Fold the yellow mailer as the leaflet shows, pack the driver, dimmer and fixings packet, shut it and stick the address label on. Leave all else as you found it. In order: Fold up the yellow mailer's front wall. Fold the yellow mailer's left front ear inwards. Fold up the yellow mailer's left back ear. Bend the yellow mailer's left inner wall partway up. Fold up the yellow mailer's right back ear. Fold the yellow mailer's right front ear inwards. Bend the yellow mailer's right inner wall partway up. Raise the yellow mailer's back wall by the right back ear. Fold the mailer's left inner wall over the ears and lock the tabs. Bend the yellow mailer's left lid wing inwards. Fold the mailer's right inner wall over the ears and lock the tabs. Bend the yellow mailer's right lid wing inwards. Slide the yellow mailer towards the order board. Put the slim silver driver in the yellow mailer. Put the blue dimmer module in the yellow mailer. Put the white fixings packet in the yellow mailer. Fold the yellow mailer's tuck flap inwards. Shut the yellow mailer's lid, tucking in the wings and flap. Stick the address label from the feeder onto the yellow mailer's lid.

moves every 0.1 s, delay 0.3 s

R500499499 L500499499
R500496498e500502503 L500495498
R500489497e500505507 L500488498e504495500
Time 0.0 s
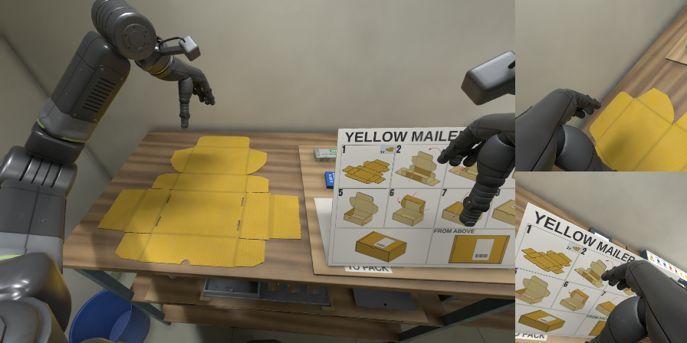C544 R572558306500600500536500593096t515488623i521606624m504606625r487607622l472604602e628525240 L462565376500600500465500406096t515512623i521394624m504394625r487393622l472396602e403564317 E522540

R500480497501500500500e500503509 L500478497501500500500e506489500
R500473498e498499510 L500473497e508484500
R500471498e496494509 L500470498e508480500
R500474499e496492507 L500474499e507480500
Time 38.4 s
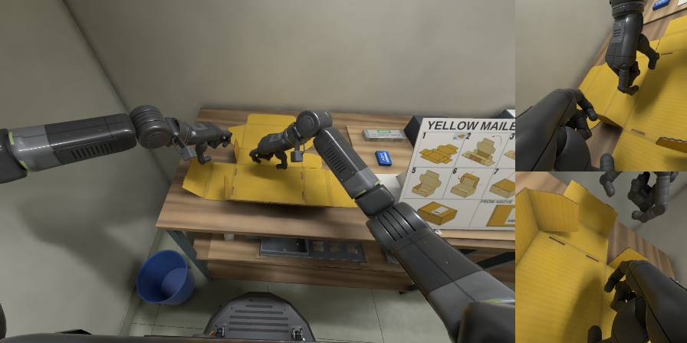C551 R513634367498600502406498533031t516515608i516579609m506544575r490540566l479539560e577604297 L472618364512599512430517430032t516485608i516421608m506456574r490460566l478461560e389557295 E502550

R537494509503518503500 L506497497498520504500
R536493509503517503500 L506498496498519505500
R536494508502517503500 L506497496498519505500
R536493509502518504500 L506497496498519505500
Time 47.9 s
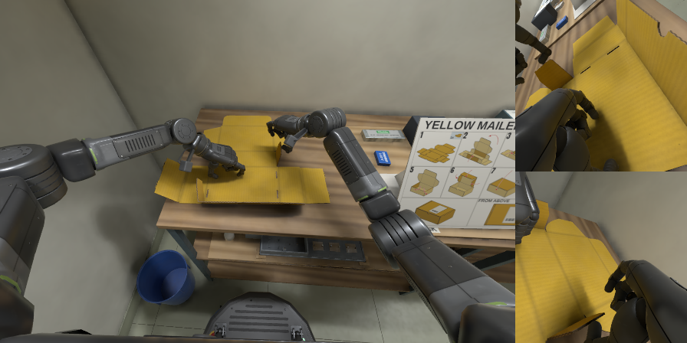C551 R518627387486598516437479575028t519518606i516578608m506544574r490540566l478539560e576606297 L477643362500600501401500487039t515490615i515415616m506456574r490460566l478461560e404571307 E502550

R481517502
R484518502t498498500
R487520501 Lt498497502
R490519502t499499500 Lt499498502
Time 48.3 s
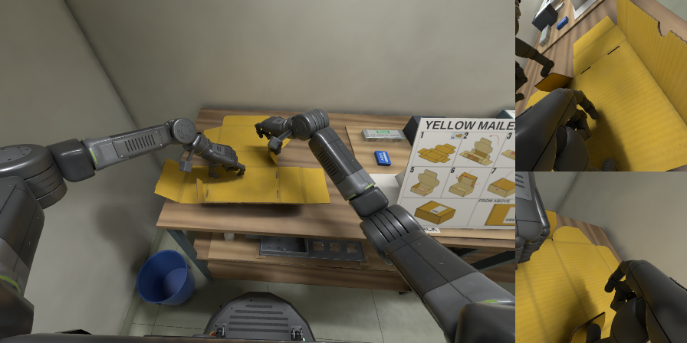C551 R508630387486598516437479575031t518515607i516578608m506544574r490540566l478539560e571606299 L477643362501600501401501487037t513488615i515415616m506456574r490460566l478461560e404572307 E502550

R491517501t500500499
R494511502t500501499 Lt500499502
hold
Lt500499502
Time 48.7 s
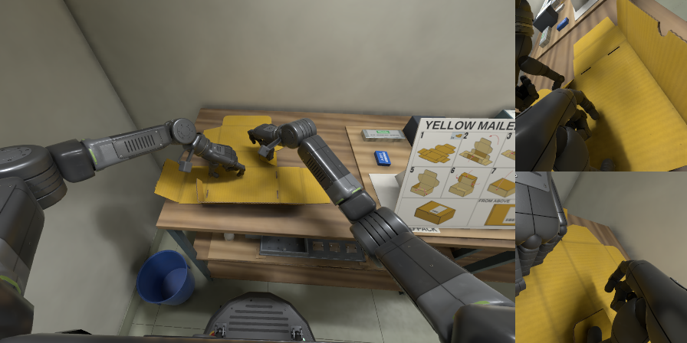C551 R503637387486598516438479575032t516514607i516578608m506544574r490540566l478539560e567607298 L477643362501600501401501488037t512488615i515416616m506456574r490460566l478461560e404572306 E502550

Lt501500501
Lt502500501
hold
hold
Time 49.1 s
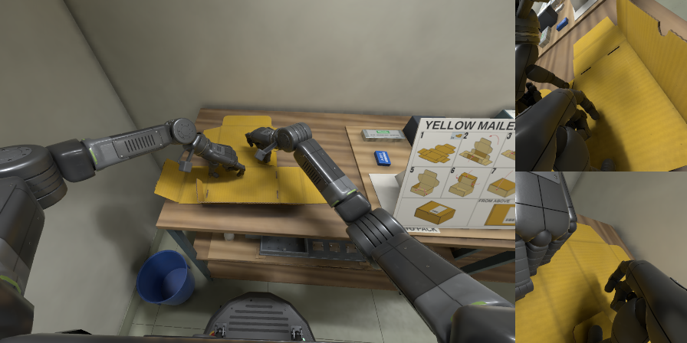C551 R501640387486598516438479575031t516515607i516578608m506544574r490540566l478539560e565608297 L477643362501600502401501488037t512488615i516416616m506456574r490460566l478461560e404572306 E502550

R502502502 Lt502500502i499495502
R502503503 Lt503500502
R502502503
Lt504500502i499494502
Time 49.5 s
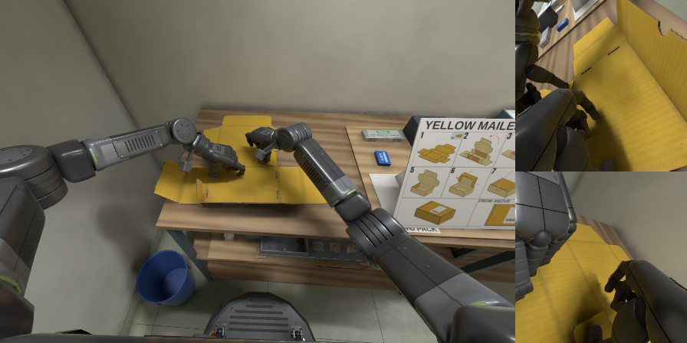C551 R501640387486598516438479575031t516515607i516578608m506544574r490540566l478539560e565608297 L477643362501600501401502488037t513489614i516416616m506456574r490460566l478461560e404572306 E502550

Lt505500501
hold
Lt505500501
R508488500 Li499493502
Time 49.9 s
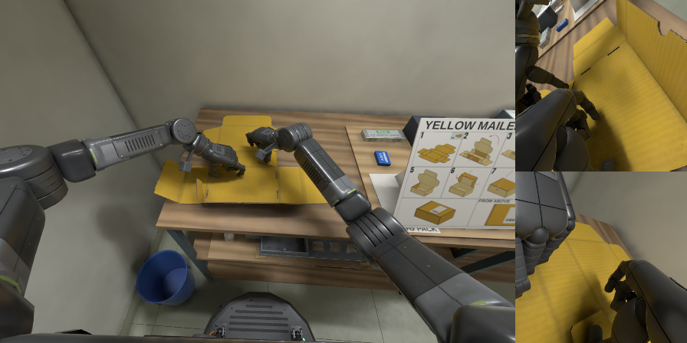C551 R501640387486598516438479575031t516515607i516578608m506544574r490540566l478539560e565607297 L477643362501600501401501489038t513489614i515416616m506456574r490460566l478461560e404572306 E502550

R518469498 Lt506500502
R524460492e528494501 L499519496i498493502
R524465483500501500500e531497496 Lt506500502
R520477471501501501500 Lt507500502
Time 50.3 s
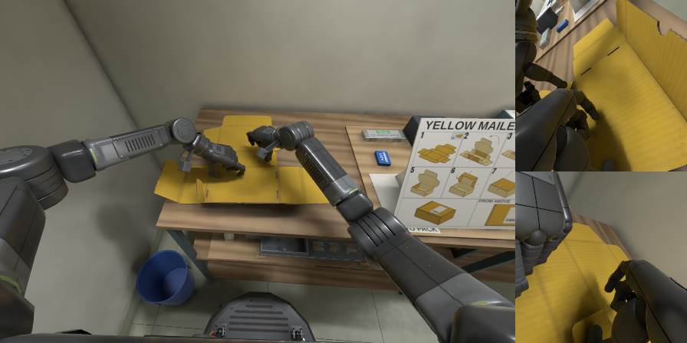C551 R503637387486598516438479575031t516515607i516578608m506544574r490540566l478539560e566607297 L477643362502600501401502489038t513489614i516416616m506456574r490460566l478461560e405572306 E502550

R516487459501502501500 Lt507500501
R514495451501502502500 Li498492502
R513497449502502502500 Lt508500501
R513499448502502502500
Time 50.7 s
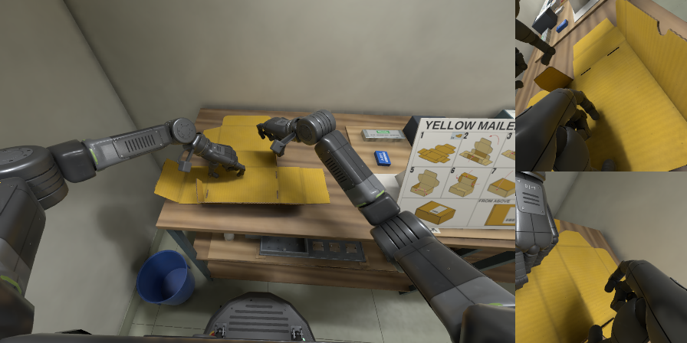C551 R511625380486597518439477576031t516515607i516578608m506544574r490540566l478539560e577607295 L477643362502600502401502489038t513489614i516417616m506456574r490460566l478461560e404572306 E502550

R512498447501502502500
R512498447501502501500 Lt508500501i497492502
R512498447501502501500
R513499447501502502500
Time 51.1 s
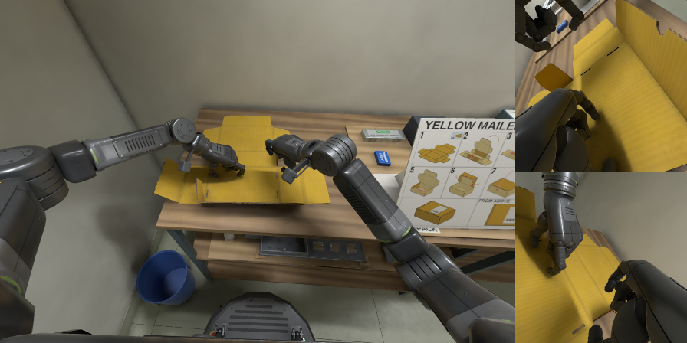C551 R517622357484596522442473577031t516515607i516578608m506544574r490540566l478539560e589615281 L477643362502600502401502490038t514489614i516416616m506456574r490460566l478461560e404572306 E502550

R513499449501502502500
R509499463501502501500 Li498491502
R504500484
Lt505500501
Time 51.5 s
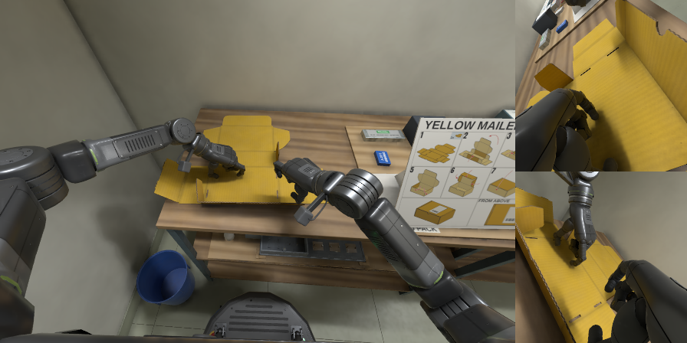C551 R522621335482595525445470578031t516515607i516578608m506544574r490540566l478539560e598619264 L477643362502600502401502489037t516489614i515416616m506456574r490460566l478461560e404572306 E502550

R500501503
Lt504500501
R501505502 Lt503500501
R505521503
